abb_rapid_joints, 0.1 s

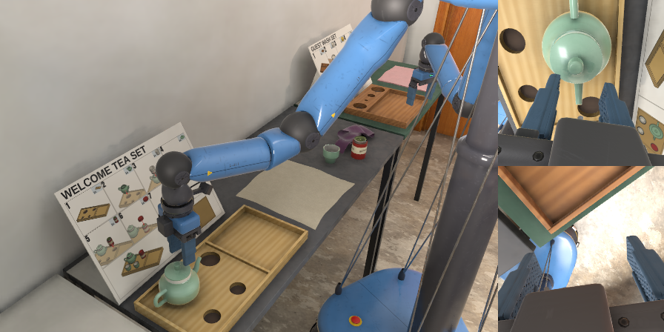R joints 24 0 114 0 -112 -24, 401 -360 122, 4 -2 -100, 0 -100 2, 94. L joints 91 39 59 0 -97 9, 66 794 132, 0 0 -100, 98 18 0, 44. Torso joints 746. Base. Camera -683 1070 863, 72 -44 -54, -51 -86 1
T_ROB_R: MoveAbsJ [24.3,0.1,114.2,-0.1,-111.8,-24.3], vmax, fine, tool0;
T_ROB_R: g_MoveTo 94.0;
T_ROB_L: MoveAbsJ [91.4,39.1,58.5,0.0,-97.3,8.8], vmax, fine, tool0;
T_ROB_L: g_MoveTo 44.4;
Set_torso [745.7];
Set_base [0.0,0.0,0.0];

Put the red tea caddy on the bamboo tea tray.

T_ROB_L: MoveAbsJ [88.5,30.9,72.9,0.0,-103.7,11.7], vmax, fine, tool0;
T_ROB_L: g_MoveTo 74.4;
Set_base [0.3,-0.1,0.0];
